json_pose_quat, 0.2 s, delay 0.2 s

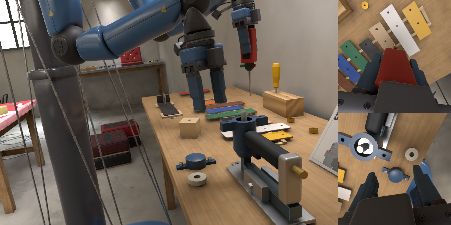R 433 -245 188, 9 -6 -99, -59 -80 -1, 61. L 543 83 278, 12 -5 -99, -41 -91 0, 46. Base. Camera 483 -848 328, -23 94 -25, 97 21 -11
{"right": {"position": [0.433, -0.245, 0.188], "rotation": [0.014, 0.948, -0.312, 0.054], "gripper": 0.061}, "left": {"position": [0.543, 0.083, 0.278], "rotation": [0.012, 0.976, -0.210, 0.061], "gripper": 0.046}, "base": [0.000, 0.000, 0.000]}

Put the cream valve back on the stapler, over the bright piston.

{"right": {"position": [0.417, -0.254, 0.163], "rotation": [0.004, 0.984, -0.175, 0.039], "gripper": 0.064}, "left": {"position": [0.543, 0.083, 0.279], "gripper": 0.036}}
